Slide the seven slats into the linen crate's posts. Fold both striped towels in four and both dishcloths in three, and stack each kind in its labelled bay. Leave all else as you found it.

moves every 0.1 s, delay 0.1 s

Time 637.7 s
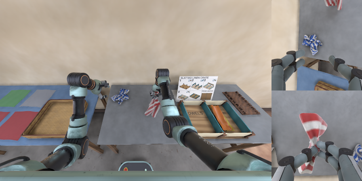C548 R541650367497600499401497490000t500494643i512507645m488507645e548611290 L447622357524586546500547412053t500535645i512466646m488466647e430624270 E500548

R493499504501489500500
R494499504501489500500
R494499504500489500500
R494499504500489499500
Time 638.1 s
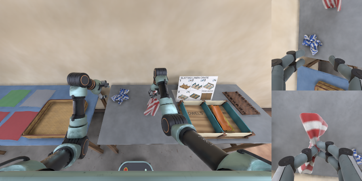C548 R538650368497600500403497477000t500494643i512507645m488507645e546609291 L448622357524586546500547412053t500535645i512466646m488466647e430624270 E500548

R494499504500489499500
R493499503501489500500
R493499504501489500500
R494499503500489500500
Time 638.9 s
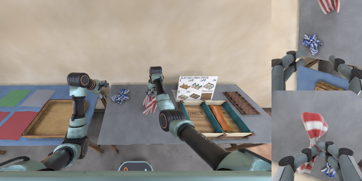C548 R532650373500600500416500445000t500494643i512507645m488507645e543604295 L447622357524586546500547412053t500535645i512466646m488466647e430624270 E500548

R494499503500489500500
R494499503501489500500
R494499502501489500500
R494499501500489499500
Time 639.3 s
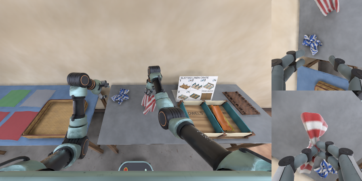C548 R530650375500600500426500432000t500494643i512507645m488507645e542601296 L447622357524586546500547412053t500535645i512466646m488466647e430624270 E500548

R494499502500489500500
R494499503500489500500
R495499502500489500500
R494499502500489500500
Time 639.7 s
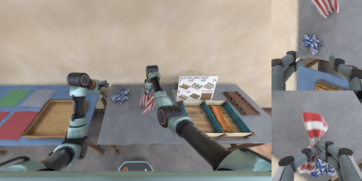C548 R527650376500600500438500421000t500494643i512507645m488507645e541599298 L448622357524586546500547412053t500535645i512466646m488466647e430624270 E500548

R494499502500489500500
R494499502501489500500
R494500501501489500500
R494499501500489500500
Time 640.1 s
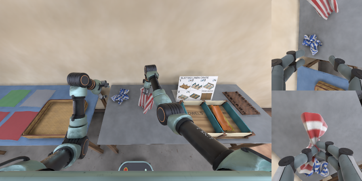C548 R524650377500600500452500412000t500494642i512507644m488507645e540597299 L447622357524586546500547412053t500535645i512466646m488466647e430624270 E500548

R495498502500489500500
R495499502500489500500
R494500501500489500500
R494499501500489500500
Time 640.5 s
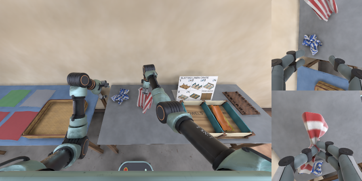C548 R522650378500600500467500406000t500494642i512507644m488507645e539594300 L448622357524586546500547412053t500535645i512466646m488466647e430624270 E500548

R495498501500489500500
R495499501500489501500
R494499501501489501500
R494499501500489500500
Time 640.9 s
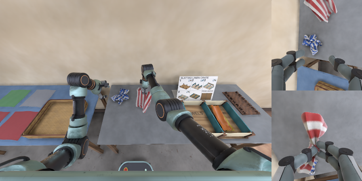C548 R520650379500600500482500402000t500494642i512507644m488507645e538591302 L448622357524586546500547412053t500535645i512466646m488466647e430624270 E500548

R495499500500490500500
R496499500500492500500
R497499500500495500500
R498498500501496500500
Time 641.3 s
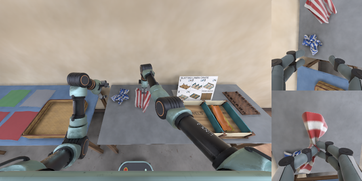C548 R517650380500600500496500400000t500494642i512507644m488507645e537588303 L448622357524586546500547412053t500535645i512466646m488466647e430624270 E500548

hold
hold
hold
hold
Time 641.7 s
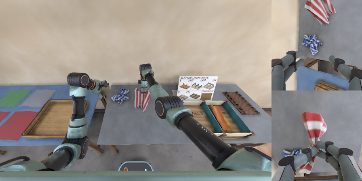C548 R517650380500600501500501400000t500494642i512507644m488507645e537588303 L448622357524586546500547412053t500535645i512466646m488466647e430624270 E500548

hold
hold
hold
hold
hold
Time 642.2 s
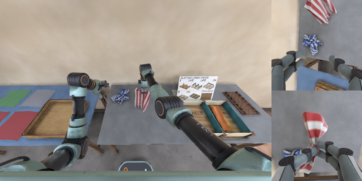C548 R517650380500600500500500400000t500494642i512507644m488507645e537588303 L448622357524586546500547412053t500535645i512466646m488466647e430624270 E500548

hold
hold
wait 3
R501500499 L501500499
R501504499e501501502 L501504499e501505500
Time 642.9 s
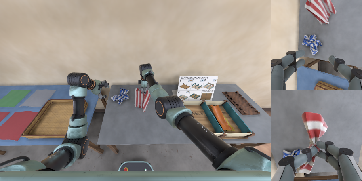C548 R517650380500600500500500400000t500494642i512507644m488507645e537588303 L448622357524586546500547412053t500535645i512466646m488466647e430624270 E500548

R500511498e500509502 L501511499e500512500
R500519498e500516501 L500519499e500518499
R500524499500500500500e501517502 L500525499e500522497
R500524499e501518502 L500524499e500522498
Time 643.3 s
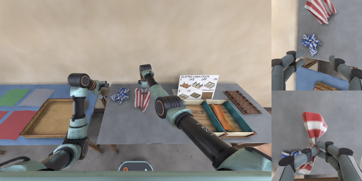C548 R517652380500600500500500400000t500494642i512507644m488507645e537587303 L448623357524586546500547412053t500535645i512466646m488466647e430624270 E500548

R500520499e500519501 L500520499e500521500
R500519498e500520500 L500519498e500521501
R501518499e500520501 L500519498e500520501
R501519498e500520501 L501519499e500521501
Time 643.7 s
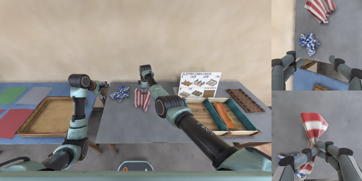C548 R517652380500600500500500400000t500494642i512507644m488507645e537586303 L448624357524586546500547412053t500535645i512466646m488466647e430624269 E500548

R501520499e500519501 L501519499e501520501
R500520499e500519501 L500519499e500520501
R500519499e500520501 L500520499e500521501
R500517499e500521500 L500518499e500521502
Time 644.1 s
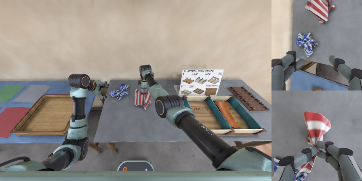C548 R517652380500600500500500400000t500494642i512507644m488507645e537586304 L448624357524586546500547412053t500535645i512466646m488466647e430624269 E500548

R500515498e500522500 L500515499e500520504
R500509498e500515500 L500508499e500513504
hold
hold
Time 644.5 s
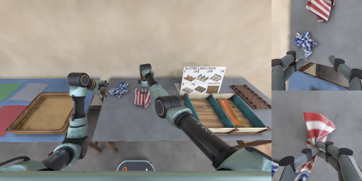C548 R517650380500600500500500400000t500494642i512507644m488507645e537588303 L448622357524586546500547412053t500535645i512466646m488466647e430624270 E500548

hold
hold
R501500499
hold
L501500499
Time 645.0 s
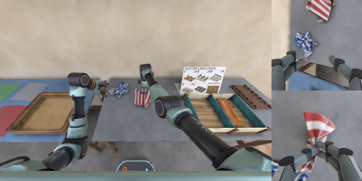C548 R517650380500600500500500400000t500494642i512507644m488507645e537588303 L448622357524586546500547412053t500535645i512466646m488466647e430624270 E500548

hold
hold
hold
R500496499 L500496499
R500490499e500489501 L500490499e500491500
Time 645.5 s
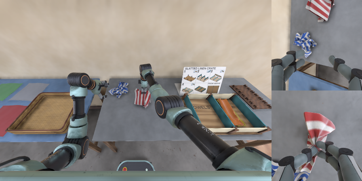C548 R517650380500600500500500400000t500494642i512507644m488507645e537588303 L448622357524586546500547412053t500535645i512466646m488466647e430624270 E500548

R500482499e500480501 L500483499e500482499
R500476498e500476501 L500476498e500477500
R501472498e500478500 L500472498e500476503
R501472498e500478500 L501472499e500476504
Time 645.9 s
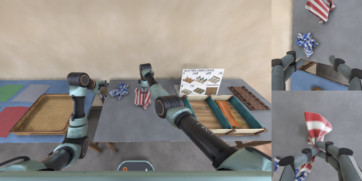C548 R517650380500600500500500400000t500494642i512507644m488507645e537589303 L448621357524586546500547412053t500535645i512466646m488466647e430625271 E500548

R500476499e500477501 L501476500e501477501
R500479499e500477501 L500478499e500478500
R500479499e500477501 L500479499e500479500
R501478499e501478501 L500479498e500479500
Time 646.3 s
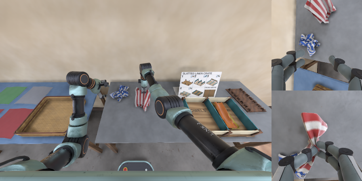C548 R517649380500600500500500400000t500494642i512507644m488507645e537589303 L448620357524586546500547412053t500535645i512466646m488466647e430625271 E500548

R501478498e500478501 L501479498e500479500
R501478498e500477501 L501478499e500478500
R500482498e501476501 L500482499e500479498
R500488499e501481501 L500488499e500485497
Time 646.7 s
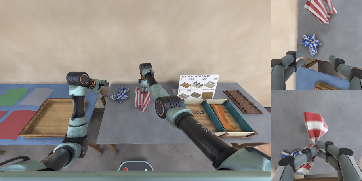C548 R517649380500600500500500400000t500494642i512507644m488507645e537589303 L448621357524586546500547412053t500535645i512466646m488466647e430625271 E500548

hold
hold
hold
hold
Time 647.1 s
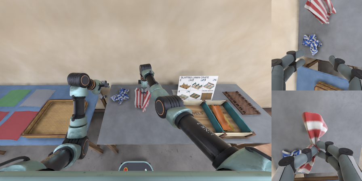C548 R517651380500600500500500400000t500494642i512507644m488507645e537588303 L448622357524586546500547412053t500535645i512466646m488466647e430624270 E500548

hold
R500498498500503500500 L501500499500500499500t500502500i500498500m500498500
R500499498500507500500 L502501500t500510500i500490500m500490500
R500499498500513500500 L503502500499500498500t500511500i500489500m500489500
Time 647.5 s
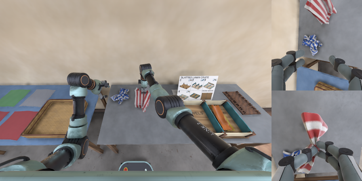C548 R517650380500600500497500400000t500494642i512507644m488507645e537588303 L448622357525585546501547412055t500537645i512465646m488465647e430624270 E500548

R500499499500518500500 L505502501498500496500
R501499499500523500500 L506502502498500495500
R501499499500526500500 L506503503498501494500
R501499498500528500500 L506504503498501494500
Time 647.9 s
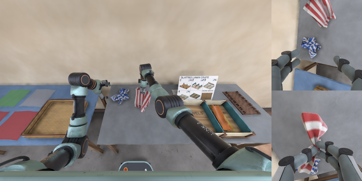C548 R517650380500600500469500405000t500494642i512507644m488507645e537587303 L450624358530585543503545411074t500546645i512455646m488455647e429624271 E500548

R500498499500529500500 L506504503498500494500
R500499499500529500500 L507504503498500494500
R500499499501528500500 L507504503498501494500
R501499498501529500500 L507504503498501494500
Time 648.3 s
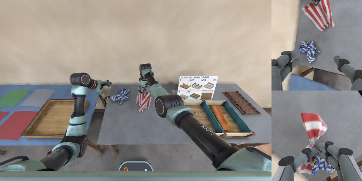C548 R517650380500600500433500426000t500494642i512507644m488507645e537587304 L453626360537584540506541409075t500546645i512455646m488455647e428623272 E500548

R500499498500529500500 L507503503498500494500
R500499498500528500500 L507504503498500494500
R501499499500528500500 L507504503497500494500
R501499499500528500500 L507504502497501494500
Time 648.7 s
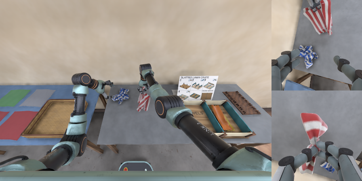C548 R517650380500600500408500460000t500494642i512507644m488507645e537588303 L456628361545581537509537408075t500546645i512455646m488455647e428623272 E500548

R501499499500529500500 L507504503498501494500
R500499498500529500500t500522487 L506504503498500495500
R500499498500529500500 L506504502498500494500
R500499499501529500500 L507504503498500494500
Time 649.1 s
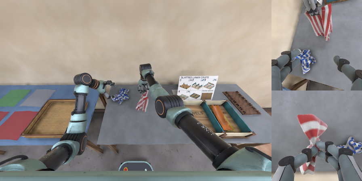C548 R517650380500600500400500501000t500494642i512507644m488507645e537587303 L459630363552579534512533406075t500546645i512455646m488455647e427622273 E500548

R500498499501528500500 L507505503498500494500
R500499498500528500500 L507504503498501494500
R501499498500529500500 L507504503498501494500
R501499499500529500500t500522486 L507504503498500494500
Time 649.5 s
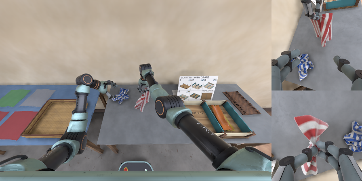C548 R516650380500600500409500541000t500494643i512507645m488507645e537588303 L462632365559575531513528405075t500546645i512455646m488455647e427622274 E500548

R501499499500528500500 L507504502498500494500
R501499498500528500500 L507504502498500494500
R500499498501527500500 L506504502498501495500
R500499499500517500500 L504502501498500497500
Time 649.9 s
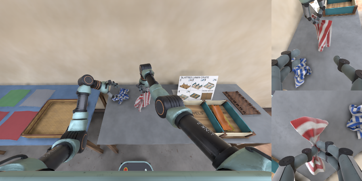C548 R517650380500600500433500574000t500494643i512507645m488507645e537587303 L465634366565570528516524404075t500546645i512455646m488455647e428621275 E500548

R500499499500506500500 L502500500
hold
hold
hold
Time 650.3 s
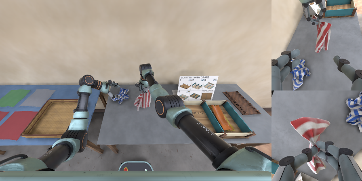C548 R517650380500600500441500581000t500494643i512507645m488507645e537587303 L465634367566570527516522404075t500546645i512455646m488455647e428621276 E500548

R500499498500512500500 L503501500500501498500
R500499498500524500500 L506503502499501495500
R501499499500528500500m500481490 L507504503498500494500
R501499499500528500500 L507505503497500494500
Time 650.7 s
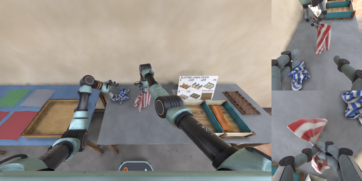C548 R517650380501600500460500592000t500494643i512507645m488507645e537587303 L467635367570567526516520403075t500546645i512455646m488455647e428621276 E500548

R501499499501525500500 L507505503497500494500
R500499498501521500500 L507504503498500494500
R500499498500515501500 L507504503498501494500
R500499498500510500500 L506504503498501494500
